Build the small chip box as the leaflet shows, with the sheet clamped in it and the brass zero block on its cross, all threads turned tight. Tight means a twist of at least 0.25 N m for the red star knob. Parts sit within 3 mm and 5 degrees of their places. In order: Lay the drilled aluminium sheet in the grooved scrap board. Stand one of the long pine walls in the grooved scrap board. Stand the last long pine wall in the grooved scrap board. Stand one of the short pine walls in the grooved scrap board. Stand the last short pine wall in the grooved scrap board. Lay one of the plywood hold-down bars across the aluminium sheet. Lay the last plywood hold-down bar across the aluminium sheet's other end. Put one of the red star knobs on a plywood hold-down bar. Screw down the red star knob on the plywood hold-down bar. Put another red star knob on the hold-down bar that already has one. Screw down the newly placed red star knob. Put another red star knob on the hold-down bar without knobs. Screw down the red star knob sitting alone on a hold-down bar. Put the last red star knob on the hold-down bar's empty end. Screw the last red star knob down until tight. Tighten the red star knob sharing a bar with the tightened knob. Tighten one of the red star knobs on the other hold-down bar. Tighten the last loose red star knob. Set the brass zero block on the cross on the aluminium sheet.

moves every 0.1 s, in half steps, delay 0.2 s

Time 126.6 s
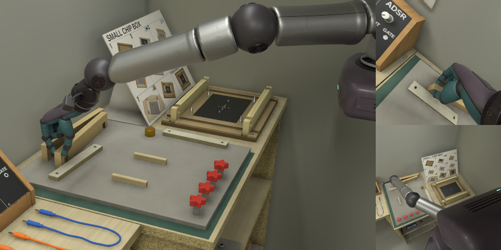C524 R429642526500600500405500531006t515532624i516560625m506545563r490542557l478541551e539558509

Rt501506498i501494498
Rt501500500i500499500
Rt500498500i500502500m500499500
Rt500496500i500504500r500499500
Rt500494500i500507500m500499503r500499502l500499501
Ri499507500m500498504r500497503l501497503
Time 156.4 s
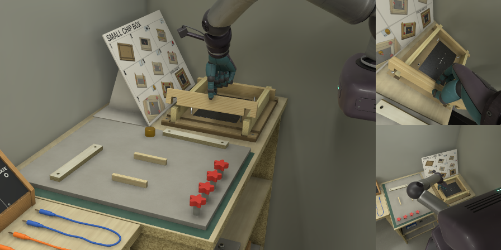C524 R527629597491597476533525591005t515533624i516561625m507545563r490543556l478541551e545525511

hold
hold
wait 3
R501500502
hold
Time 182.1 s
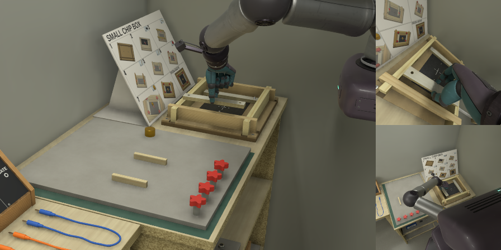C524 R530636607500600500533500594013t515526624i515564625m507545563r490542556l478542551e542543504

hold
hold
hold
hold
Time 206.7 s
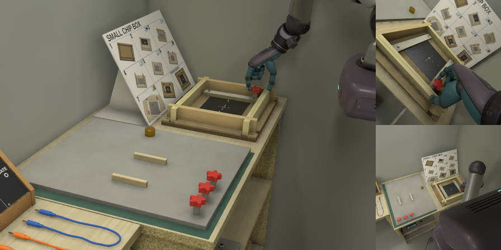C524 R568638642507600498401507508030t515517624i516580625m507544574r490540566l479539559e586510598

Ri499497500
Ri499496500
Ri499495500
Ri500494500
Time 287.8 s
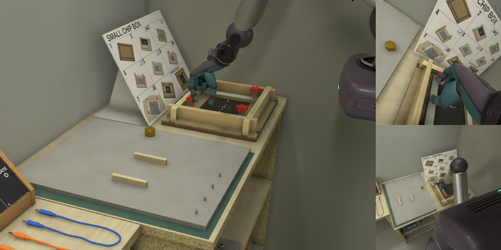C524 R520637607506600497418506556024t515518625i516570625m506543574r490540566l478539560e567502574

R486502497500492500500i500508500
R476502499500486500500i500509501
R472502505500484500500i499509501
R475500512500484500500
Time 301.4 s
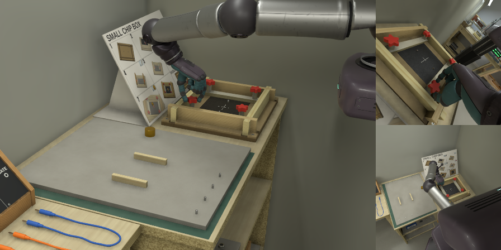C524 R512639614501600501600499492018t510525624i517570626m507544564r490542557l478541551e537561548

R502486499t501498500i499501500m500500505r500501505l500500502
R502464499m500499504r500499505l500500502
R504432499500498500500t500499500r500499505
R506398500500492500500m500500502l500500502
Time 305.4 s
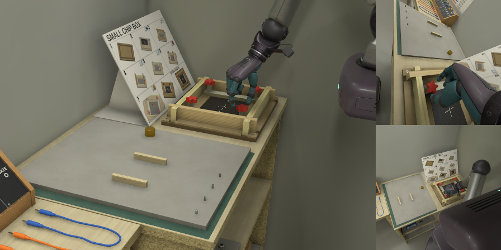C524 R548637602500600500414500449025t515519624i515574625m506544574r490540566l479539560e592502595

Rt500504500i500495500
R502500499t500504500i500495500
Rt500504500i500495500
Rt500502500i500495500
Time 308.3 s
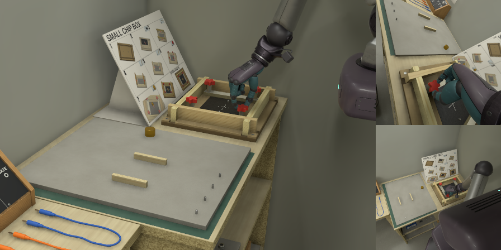C524 R549639602500600500405500469009t514530624i516563625m507545563r490543556l478542551e596503598

R507498495499560498500t505526490i504475490e482488483
R507498495500560500500t504521492i503479492m500500499r500500499e444482462
R505498496500570500500t505515496i503485495l500500499
R505498496500580500500t505518494i503481493
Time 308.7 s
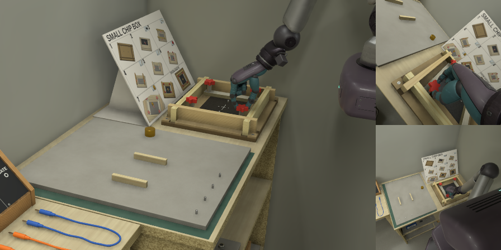C524 R549638603500600500400500505009t514530624i515563625m507545563r490543556l478542551e602503600

R507498495502588499500t506522493i504478492
R507498495502592499500t506524491i504475490l500500501
R507496495502594499500t507527490i505472488m500500501r500500501
R507496495502592499500t507529488i506470486
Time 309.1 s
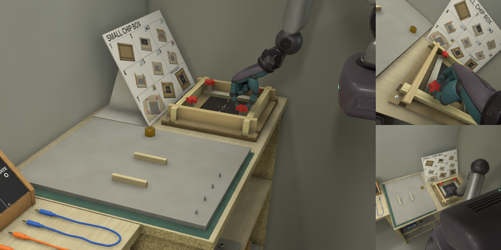C524 R550639602500600499411501545009t513530624i515564625m507545562r490543555l478542550e588500590

R504496494502586499500l501500500
R502496495503578501500t507529488i505469486
R502496495503572501500i506470487
R502496495502570499500e440506410
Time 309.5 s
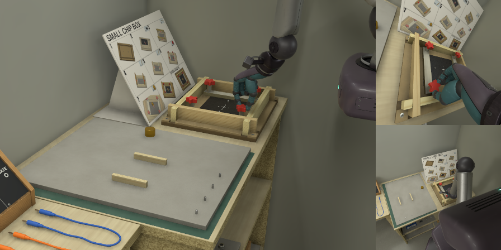C524 R551639602501600499444501583009t514531624i515564625m507545563r490543556l478542551e573499576

R500496496502570499500
R500496496502570499500
R499496496501568502500
R498496494501568502500e475510448
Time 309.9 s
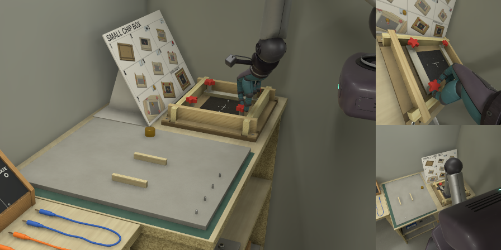C524 R551639601501600499480501598009t515531624i515564625m507545563r490543556l478542551e563500563

R497496497501568502500
R497496497501568502500
R499496496500568500500
R499496496500570500500
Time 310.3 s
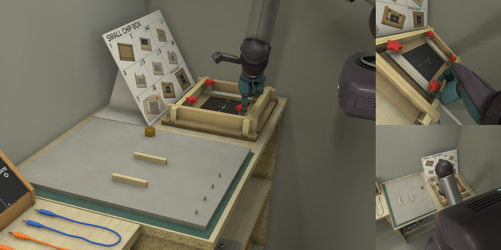C524 R551639601501600500518500598009t514531624i515564625m507545563r490543556l478542551e557502553

R499496496500570500500
R499496496500570500500t510529488
R498496494500570500500
R498496494500570500500
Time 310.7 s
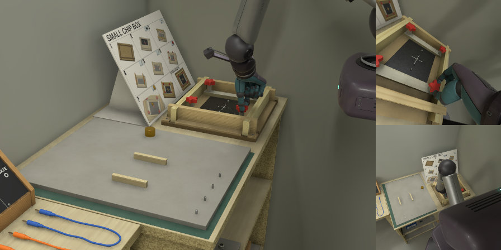C524 R551639601500600500553500585008t513531624i515564625m507545563r490543556l478542551e559503559

R498496494500570500500
R499496496500570500500
R499496496500570500500e511520548
R498496494500568500500e518522560
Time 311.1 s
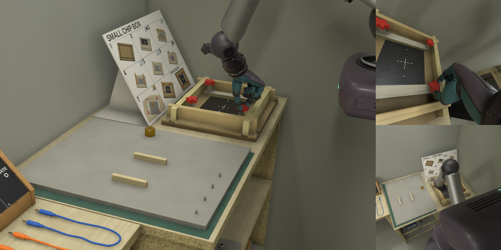C524 R551639600500600500580500559008t512531623i515564625m507545563r490543556l478542551e559506565

R498496494500556500500
R498496494500542500500t513528488e519516548
R497496493500532500500
R497496493500528500500e517512536
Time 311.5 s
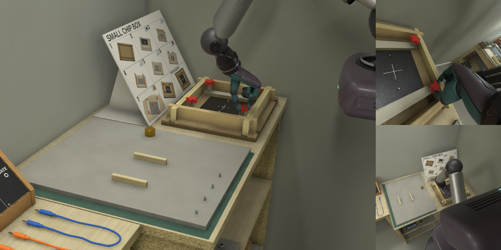C524 R550639600500600500596500528007t510532623i515564625m507545563r490543556l478542551e561509573

R498496494501528502500t516528488e515510533
R497496493501526502500
R497496493500526500500e516510530
R501498497500500500500e500502500
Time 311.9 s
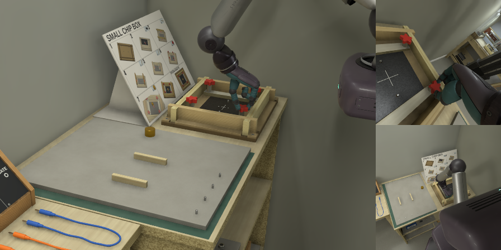C524 R550639600500600500599500513007t510532623i515564625m507545563r490543556l478542551e564511579

hold
Rt516529488
hold
hold
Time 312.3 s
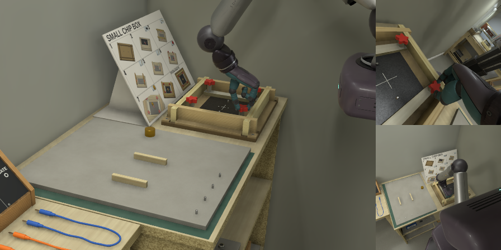C524 R550639600500600499600500509008t511531623i515563625m507545563r490543556l478542551e565511580

R502498499500500500500
hold
Rt516530487i506472487
hold
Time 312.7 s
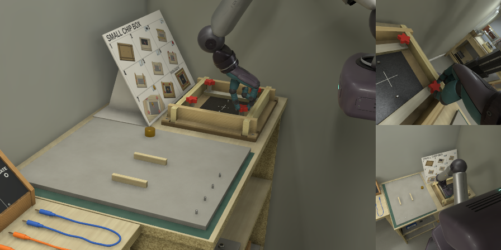C524 R550639600500600499599500511008t512531624i515563625m507545563r490543556l478542551e564511580

hold
Rt510517495i503484495
Rt501502500i500499500
Rt500498500i500502500
Rt500496500i499504500
R502500499t501491500i499507500m500499502r500499502l500499501
Rt503490500i499508500m500499506r500497503l500499503
Rt504492501i499506500r500498506l501497504
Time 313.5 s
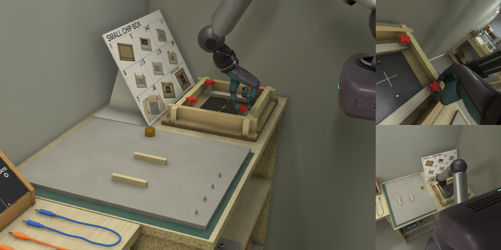C524 R550639600500600499599500511011t511530624i516565625m507545563r490543556l478542551e564511580

Rt502498501i500501500m499500506r500499504l501498505
R503488501t501498500i500502500m499500506r500500503l500499502
R502466499502502499500r500500502l500500502e520482507
R501434502502500499500t500499500m500500502r500500502l500500502e539460506
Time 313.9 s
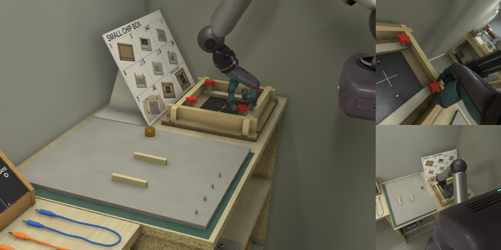C524 R550639600500600499599500511024t515520624i515573625m507544569r490540561l479539555e564511580

R502400506500494500500m500500502r500500502e553436492
R507390512500476500500r500500502e556426478
R510412524500452500500r500500502l500500502e548432470
R516446534500430500500r500500502
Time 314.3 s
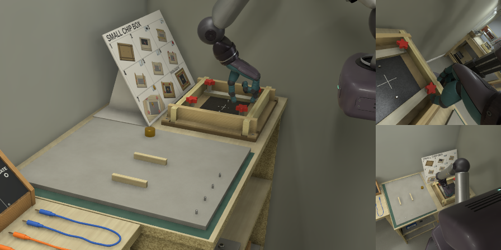C524 R550630600500600500599500511025t515519624i515575625m506544573r490540564l478539557e569505580

R515478542500416500500
R515496543502410499500l501500501
R517506543502408499500
R518510545502410499500
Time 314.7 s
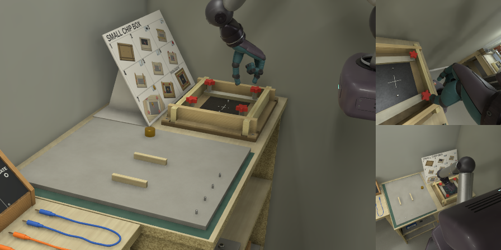C524 R552619605500600499590501543025t515519625i515575625m506543574r490540566l478539559e577496576

R518514545500410500500
R518514545500410500500
R517514543500408500500
R517514543501410502500
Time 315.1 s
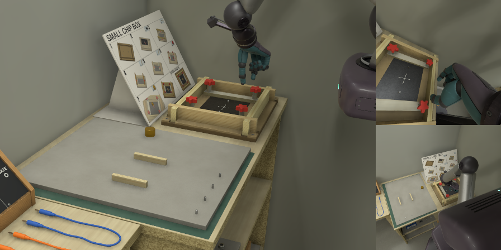C524 R554621613500600500558500582025t515519625i515575625m506543574r490540566l479539560e581492575

R519514542501410502500
R518516540500412500500e548500539
R520516539500412500500e574508565
R521516541500412500500e603516584
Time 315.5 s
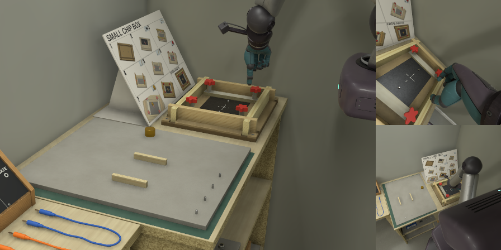C524 R556623621500600500510500599025t515519625i515575625m506543574r490540566l479539560e585490575

R519516542498410501500e626524594
R518516545498410501500
R519514546499408503500
R519514546501408502500
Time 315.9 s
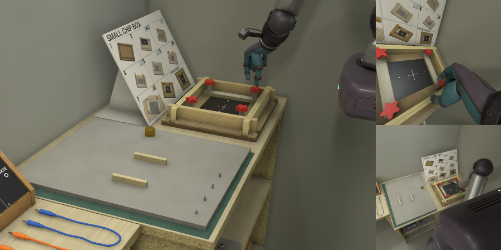C524 R559626627501600499461501592025t515519625i515575625m506543574r490540566l479539560e598492587

R519514548501410504500
R520514550501410504500
R519516553501412504500e675630559
R520520550501416504500e642638548
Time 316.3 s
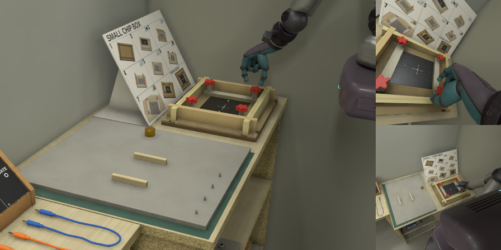C524 R561629634501600498420502560025t515519625i515575625m506543574r490540566l479539560e624500601

R518526545500428504500e602630539
R513534533499444503500e562612531
R508538520499462503500
R504536509t500506500i500495500
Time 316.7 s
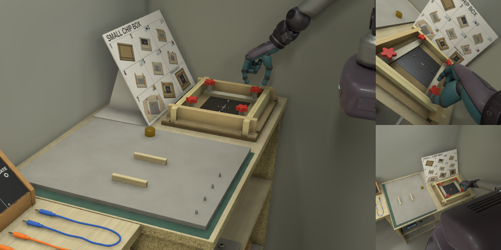C524 R564632642501600499401501517025t515519625i515575625m506543574r490540566l479539560e648521609

R501524502
Ri500495500
Rt500505500i500495500
Rt500505500i500495500
